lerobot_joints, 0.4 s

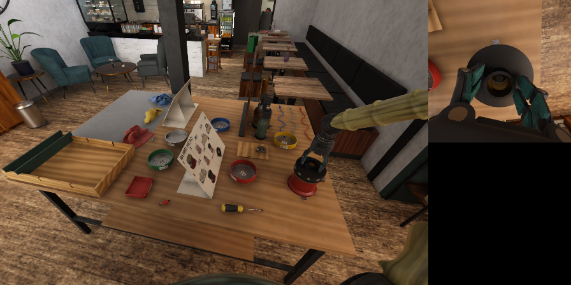R joints 153 58 -12 104 -64 -46 -119, 582 -656 177, 0 0 -100, -81 -59 0, 70. Torso joints 759. Base. Head -16 40. Camera 132 -25 817, 74 -21 -64, -27 -96 0
{"j1.pos": 153.2, "j2.pos": 58.0, "j3.pos": -12.2, "j4.pos": 103.7, "j5.pos": -64.1, "j6.pos": -45.8, "j7.pos": -118.5, "grip.pos": 62, "t1.pos": 759.1, "forward.pos": 0.0, "left.pos": 0.0, "turn_left.pos": 0.0, "pan.pos": -15.9, "tilt.pos": 40.0}

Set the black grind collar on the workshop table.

{"j1.pos": 153.1, "j2.pos": 57.9, "j3.pos": -12.1, "j4.pos": 103.6, "j5.pos": -64.0, "j6.pos": -45.9, "j7.pos": -118.6, "grip.pos": 26, "t1.pos": 759.0, "forward.pos": 0.0, "left.pos": 0.0, "turn_left.pos": 0.0, "pan.pos": -15.9, "tilt.pos": 40.0}
